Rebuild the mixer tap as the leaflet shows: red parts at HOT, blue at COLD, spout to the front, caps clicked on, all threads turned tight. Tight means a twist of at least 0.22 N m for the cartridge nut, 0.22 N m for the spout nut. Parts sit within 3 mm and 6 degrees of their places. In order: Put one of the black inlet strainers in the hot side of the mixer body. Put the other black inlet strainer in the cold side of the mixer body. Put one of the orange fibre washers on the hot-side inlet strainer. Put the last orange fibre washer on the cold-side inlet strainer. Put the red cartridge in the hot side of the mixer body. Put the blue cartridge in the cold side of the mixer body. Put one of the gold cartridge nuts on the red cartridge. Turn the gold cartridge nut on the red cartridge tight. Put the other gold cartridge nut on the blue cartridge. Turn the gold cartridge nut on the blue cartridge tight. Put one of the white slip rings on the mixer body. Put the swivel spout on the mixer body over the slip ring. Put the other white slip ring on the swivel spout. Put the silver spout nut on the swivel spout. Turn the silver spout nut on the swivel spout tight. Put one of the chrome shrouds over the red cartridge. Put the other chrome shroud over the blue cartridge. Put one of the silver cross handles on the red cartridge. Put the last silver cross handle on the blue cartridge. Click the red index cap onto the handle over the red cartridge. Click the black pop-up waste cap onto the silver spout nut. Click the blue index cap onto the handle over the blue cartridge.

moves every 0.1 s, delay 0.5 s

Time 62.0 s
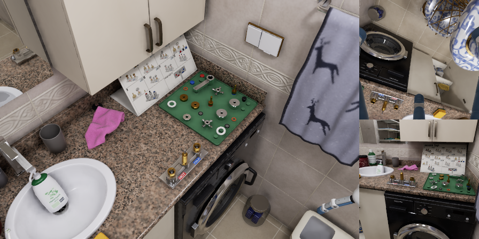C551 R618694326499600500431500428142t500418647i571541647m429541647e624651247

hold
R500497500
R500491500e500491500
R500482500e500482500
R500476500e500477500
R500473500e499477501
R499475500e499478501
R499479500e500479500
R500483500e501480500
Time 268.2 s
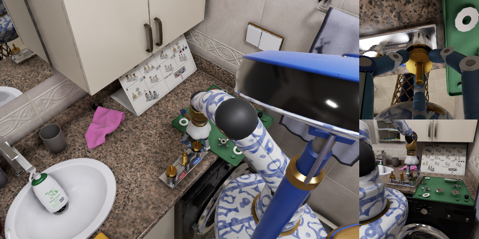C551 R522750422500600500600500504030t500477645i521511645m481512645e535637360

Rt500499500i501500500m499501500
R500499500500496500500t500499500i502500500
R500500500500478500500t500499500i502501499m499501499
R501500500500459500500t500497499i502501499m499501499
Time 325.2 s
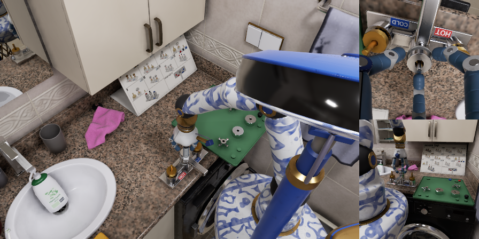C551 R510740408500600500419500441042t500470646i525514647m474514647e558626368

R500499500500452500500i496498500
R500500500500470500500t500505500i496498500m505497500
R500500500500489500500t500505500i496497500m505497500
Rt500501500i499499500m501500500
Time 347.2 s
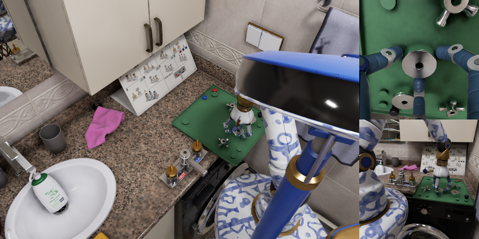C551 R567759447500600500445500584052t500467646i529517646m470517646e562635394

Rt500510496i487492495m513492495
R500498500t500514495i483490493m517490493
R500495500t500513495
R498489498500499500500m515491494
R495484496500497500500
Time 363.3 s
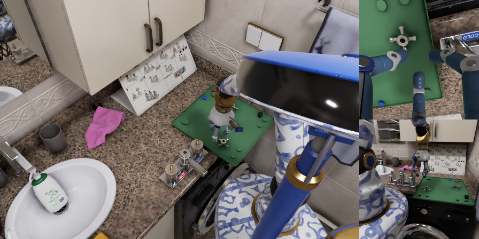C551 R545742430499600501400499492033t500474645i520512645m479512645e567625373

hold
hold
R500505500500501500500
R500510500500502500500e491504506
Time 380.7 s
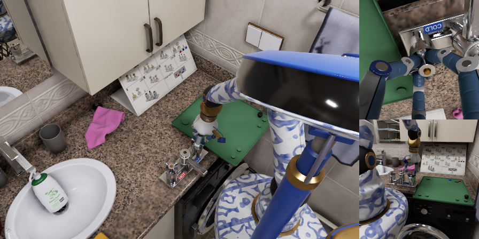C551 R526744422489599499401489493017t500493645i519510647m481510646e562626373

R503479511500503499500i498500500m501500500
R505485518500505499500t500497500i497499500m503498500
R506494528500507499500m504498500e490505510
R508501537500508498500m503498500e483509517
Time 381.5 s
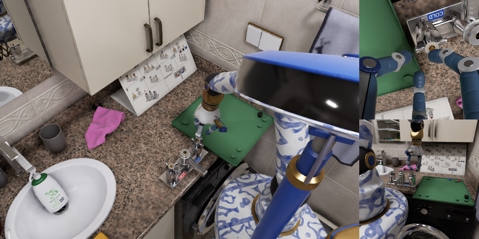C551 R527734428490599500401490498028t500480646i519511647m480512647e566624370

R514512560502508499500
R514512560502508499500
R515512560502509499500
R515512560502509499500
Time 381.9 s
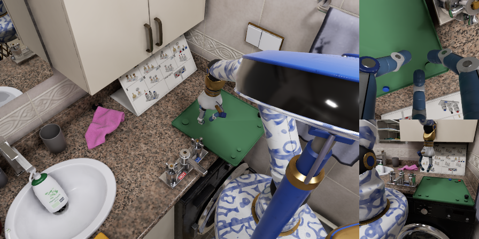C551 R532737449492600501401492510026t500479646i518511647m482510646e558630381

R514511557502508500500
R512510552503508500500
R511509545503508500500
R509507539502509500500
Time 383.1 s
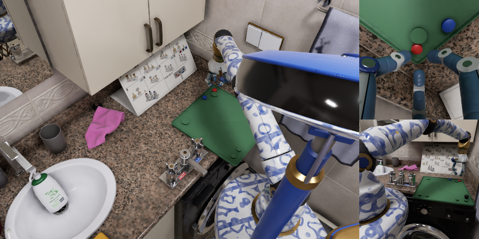C551 R547748510499600507411496545026t500479646i518511647m482510646e558673425

R500500500t500499500i501500500m499501500
R500503500499500500500
R500507500497500500500t500499500
R500513500497500499500
R501518500m499500500
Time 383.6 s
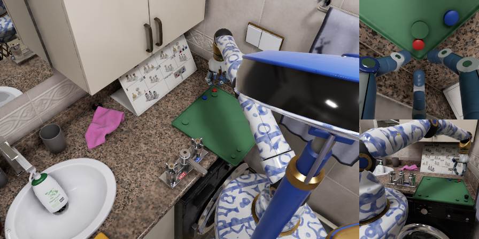C551 R548749512499600507412496547026t500479646i518511647m482510646e559677427

R500519500499500500500
R500517499
R500514500499500500500
R500510500
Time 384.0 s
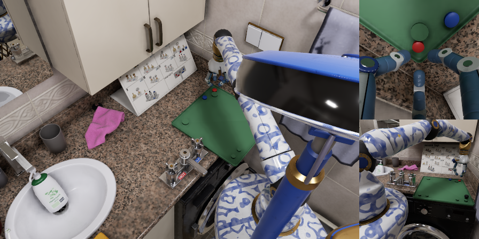C551 R548751512499600504412497547028t500478646i519511647m481511646e559680428

R500508500
R500504500
hold
hold
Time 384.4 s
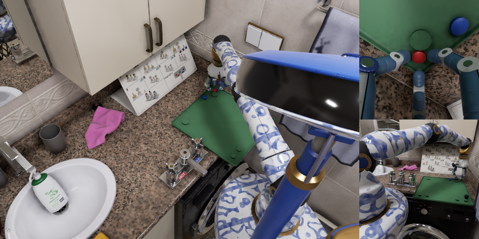C551 R548759512500600503412498547028t500478646i519511647m480511647e560685430

Rt500504500i496498500m504498500
hold
Rt500504500i496498500m504498500
Rt500504500i496498500m504498500
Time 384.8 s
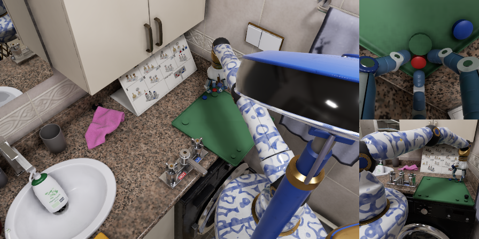C551 R548761512500600502412499547028t500478646i519511647m481511646e560687431

Rt500501499i498499499m502499499
Rt500504498i494497497m506496497
Rt500507496i490494494m510494494
Rt500509496i489493494m511493494
hold
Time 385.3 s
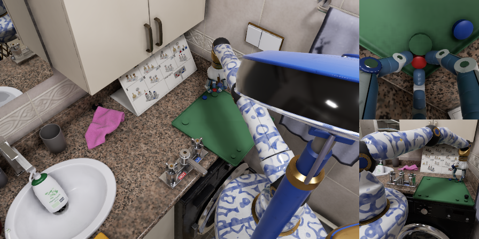C551 R548761512500600502412499547019t500482647i515509647m484509647e560687431

R500500500i490495495
hold
hold
R500498500
R500495500
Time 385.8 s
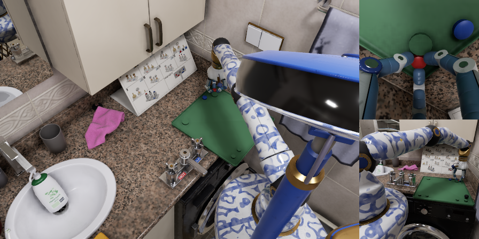C551 R548761512500600502412499547016t500483645i514508645m486508646e560687431

R499489498
R498484495t500506498i492495496m509495496
R495482487500497500500t500504498i494496497m507496497e488474488
R491482478500495500500t500505498
R485483466499493499500i493496497
R482485456499493499500t500507497i492496496m509495495
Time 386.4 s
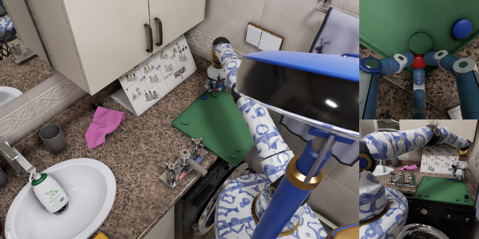C551 R548760512500600502412499547016t500484645i514508645m486508646e560687430

R479486448499493500500t500508497i490495496m510494495
R476485443499492499500i490495495
R475484441499492499500
R475484441499492499500t500508496e491464457
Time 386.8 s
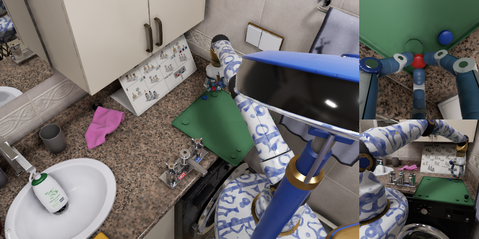C551 R545753506499600503410498544017t500483646i514507645m486508646e555675425

R475484441498492499500m510494494e494468457
R475484441498493499500e499472458
R475485441499493500500
R475485441499492500500
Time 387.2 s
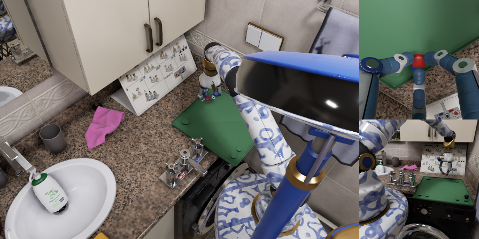C551 R535747482499600503405498532016t500484646i514508646m486508646e548654409

R475484441498492499500
R475484442498493499500
R475484441499493499500
R475485441499492500500
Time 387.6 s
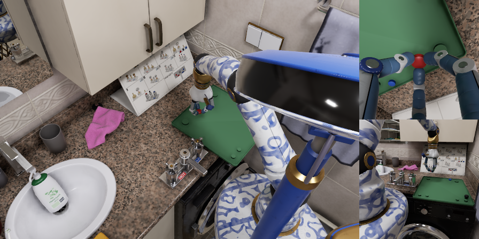C551 R525740457499600502402499522016t500484646i514508646m486508645e547640390

R475489443499492500500
R477494447499493499500
R480500454499493499500
R483506461499492500500
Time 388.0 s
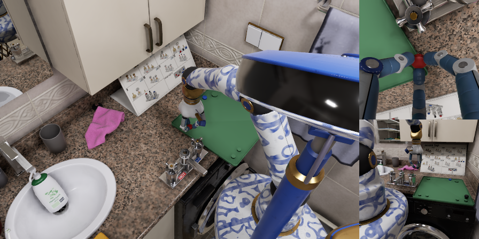C551 R514734432499600502401499511016t500484646i514508646m486508645e551630374

R487508470499492500500t500506497i491495495m509495496
R490508476499493500500t500504498i494496497m506496497
R493505484499495500500
R496503491499497501500t500505498
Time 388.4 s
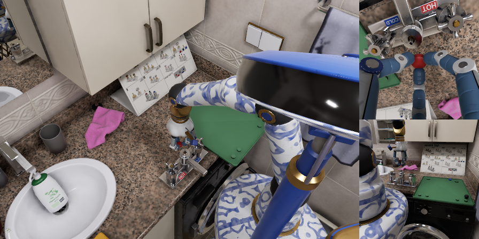C551 R504730408500600502400500499016t500484646i514508646m486508645e557626363

R498501496499498501500
hold
R500500500
hold
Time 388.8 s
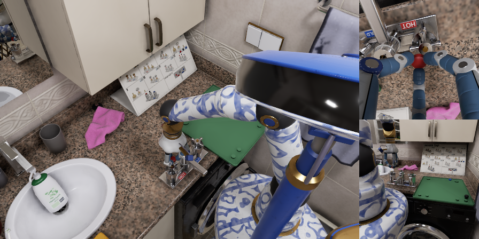C551 R499733396500600501401500489017t500483646i514508646m486508646e556626360

hold
hold
R500503500
R500507500e493502497
R500509500e492503498
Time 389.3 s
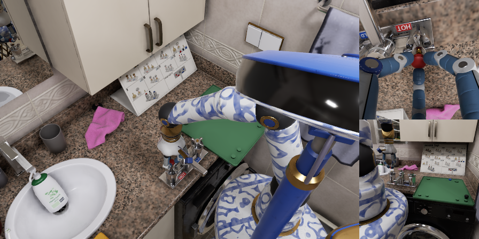C551 R498734394499600500401499486017t500483646i514507646m485508646e556626360

R499509500
R500507501
R500505500
R500505500
R500506500
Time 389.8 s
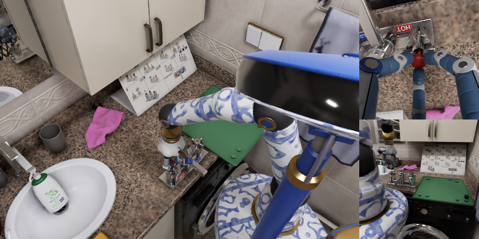C551 R498736394499600500401499486017t500483646i514507646m485508646e555626359

R500506500
R500508500t500507497i492496496m508496497
R500509500t500508497i491495496m509495496
R500509500t500508496i490495495m510494495
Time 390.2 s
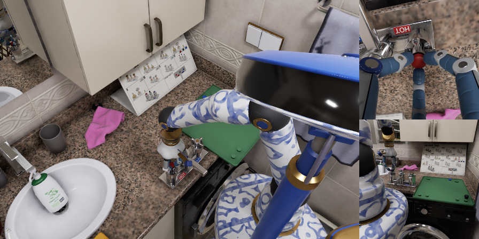C551 R497739394499600500401499486017t500483646i514507646m485508646e552627360

hold
R500506500t500508497m511494495
R500503500
R500499500
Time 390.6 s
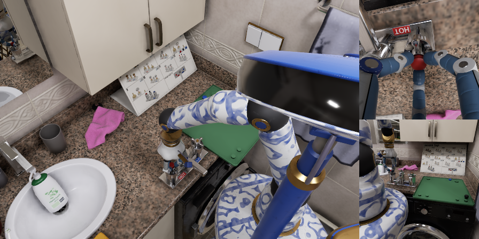C551 R497740394499600500401499486017t500483646i514507645m485508645e551627360

R500497500
R500496500
R500494500
R500493500
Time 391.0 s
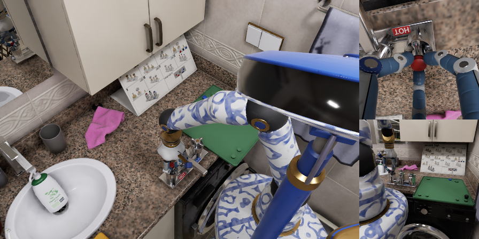C551 R498741394499600500401499486016t500483645i514507645m486508645e551628360

R500494500
Rt500505498i494497498m506496498
Ri493497497m506496497
Rt500504498i492496496m508496496
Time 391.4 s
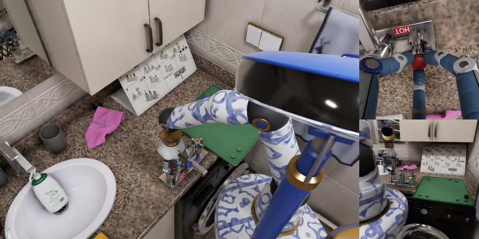C551 R498740394499600500401499486017t500483646i514508645m485508646e552627360

hold
R500499500t500500499i496498497m504498497
R500497500t500496501i502501500m499501500
R502493501t500487503i512507503m489506502
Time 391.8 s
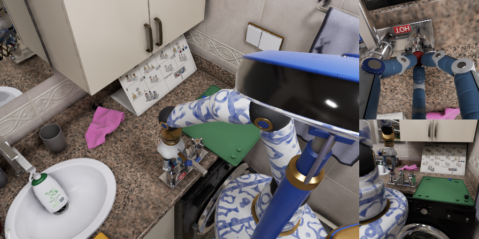C551 R497738394499600500401499486008t500488644i511506644m489506645e553627360

R503490502t500487503m487508504
R508486506500501500500i510506503
R514483511500502499500
R522486518500503499500
R530492524500504500500
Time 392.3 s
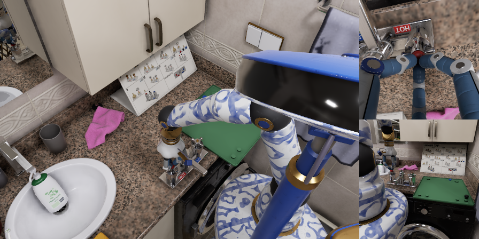C551 R498737394499600500401499486008t500486644i509505643m490505644e553627360

R538497531500504500500
R546500537500503500500
R549505540500503499500
R550509541501503499500
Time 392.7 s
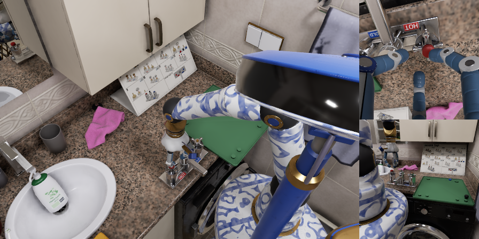C551 R502731398499600500401499488033t500475647i521512647m479512647e558625359

R550511540501503499500
R550512540501504499500
R551513541500504499500e492506519
R551513541500503500500e490508524
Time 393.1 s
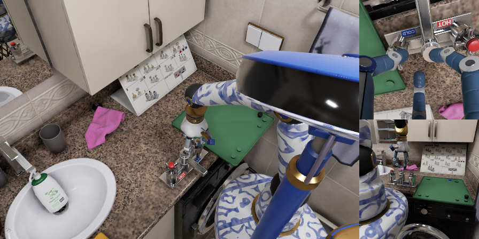C551 R520730412499600500400499493034t500475647i522512647m479512647e566623362

R551513541501503499500
R551513541501504499500
R550513541501504499500
R550512540501503499500
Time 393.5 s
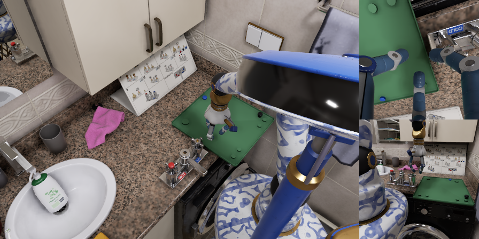C551 R541735429499600500400499498034t500475647i522512647m479513647e567624368

R549512539501503499500
R545512537501504500500e505519536
R539511532501503500500
R533509527501503500500
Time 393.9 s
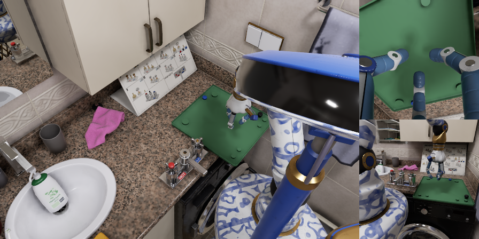C551 R563741446499600500400499503034t500475647i522512647m479513647e564628380

R527507522501503499500
R520505517501503499500
R513503511501503500500
R508502507
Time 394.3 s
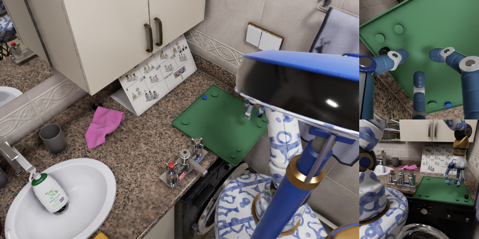C551 R583745462499600500400499509034t500475647i522512647m479513647e566635396

R504501503
hold
hold
R500504500
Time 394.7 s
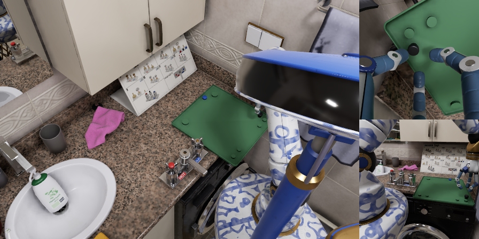C551 R594748471500600500401500513034t500475647i522512647m479513647e570642406

R500510500
R500516500
R500519500
R500518500
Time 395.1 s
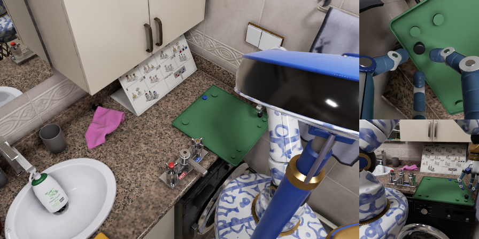C551 R596749472500600500401500514034t500475647i522512647m479513647e571643408

R500515500t500503500i497498500m503498500
R500510499t500505500i495497500m505497500
R500506500t500505500
Rt500505500i495497500m505497500
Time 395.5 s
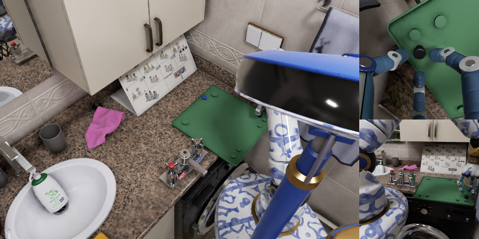C551 R596754472500600500401500514034t500475647i522512647m479513647e571644409

Rt500505500i495497500m505497500
Rt500505500i495497500m505497500
Rt500505500i494497499m503498499
Rt500503498i494497497m506497497
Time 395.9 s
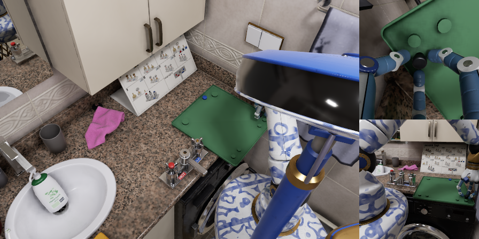C551 R596759472500600501401500514027t500478647i519510647m482511647e571647412

Rt500509495i487493492m513492492
Rt500514492i481489488m520489488
R500498500t500515492i481489487m520489487
R499495499i482489488m519489488
R497489498e494495494
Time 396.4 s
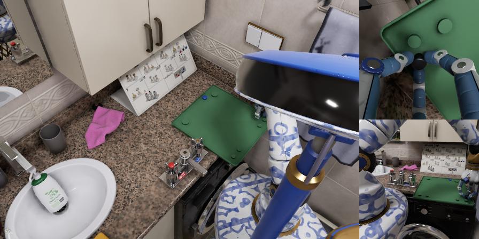C551 R596760472500600501401500514018t500483647i515508648m485509648e571647412

R494483496
R487482490
R479483483
R468484476500499500500
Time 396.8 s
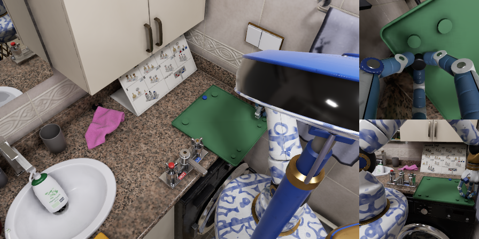C551 R596760472500600501401500514015t500484646i513507647m487508647e571647412

R459485470
R452485464499498500500
R449484461
R448484461499499500500e490483459
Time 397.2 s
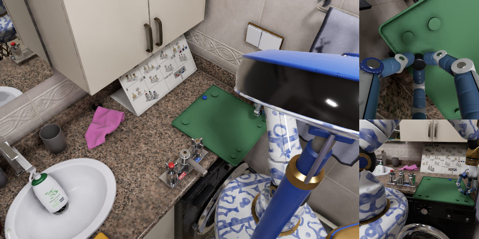C551 R593753470500600501401500514015t500484646i513507646m487508646e569643408

R447483460499499500500e493485460
R447484460499499500500
R448484461499499500500
R447484460499498500500
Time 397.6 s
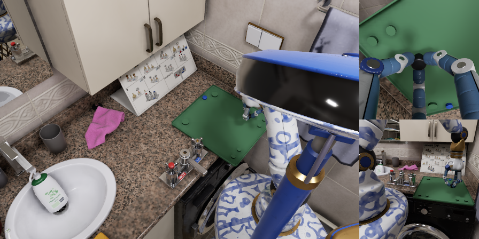C551 R576747457500600501401500512015t500484646i513507646m487508646e564634394

R448484461
R449484462499499501500
R451485464499499501500
R458487468499498500500
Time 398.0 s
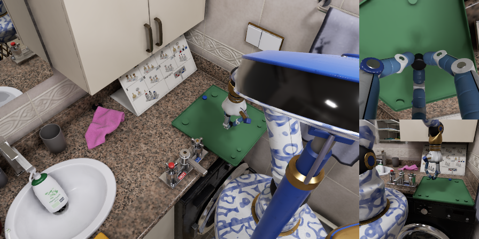C551 R553740440500600502401500511015t500484646i513507646m487508646e561627376

R464489473
R471493478499499501500
R477496483499499501500
R484498489
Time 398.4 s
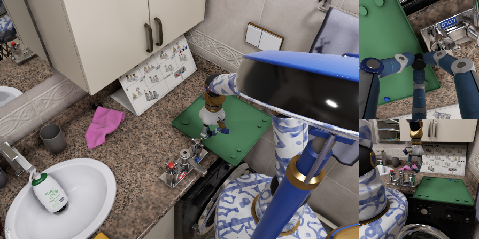C551 R531733424500600501400500509015t500484646i513507646m487508646e564624365

R491499494
R496499497
hold
hold
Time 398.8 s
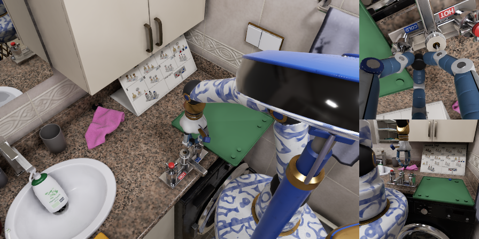C551 R515729412500600501400500507015t500484646i513507646m487508646e563624362

hold
hold
R500504500t500515492i481488488m520488488
R500509500500499500500t500516492i480488487m521488487
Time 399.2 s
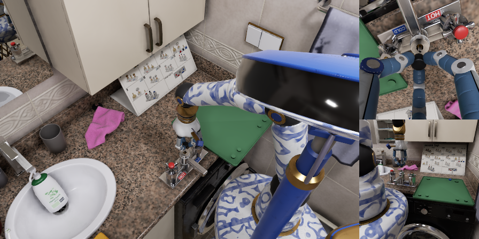C551 R510728408500600500400500506015t500484646i513507646m487508646e562624361

R500512500
R500512500t500516491
R500509499
R500506499
R500505500e494502498
